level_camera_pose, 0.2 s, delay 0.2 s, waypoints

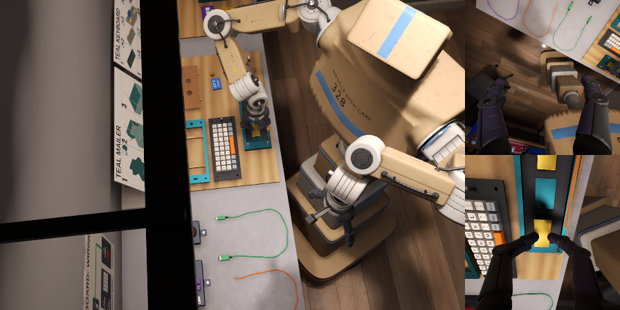R 30 1568 832, 1 100 1, 99 -1 11, 13, tips 0 -14 145, 0 16 145. L 201 1160 361, 0 100 0, -56 0 83, 126, tips 0 75 146, 0 -74 147. Base. Camera 1633, -3 91 42, 100 3 0
R508892458501600501599499511013t500500500i500500500 L550790340500600500444500583126t500500500i500500500 B500500500

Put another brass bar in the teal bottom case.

R508894458500600507600499510000t500513494i500480491
